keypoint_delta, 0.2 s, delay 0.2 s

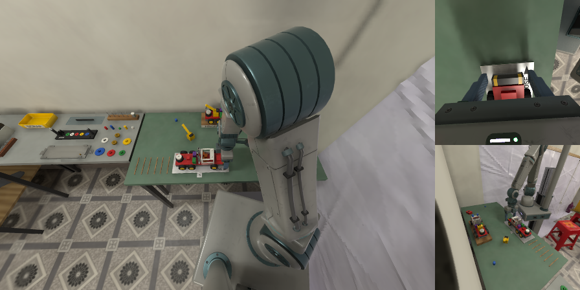R 44 634 334, 0 100 0, 4 0 -100, 74. Base. Camera 674, 1 84 54, 100 -1 0

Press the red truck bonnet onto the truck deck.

R502481501498500499498500499 B500500500
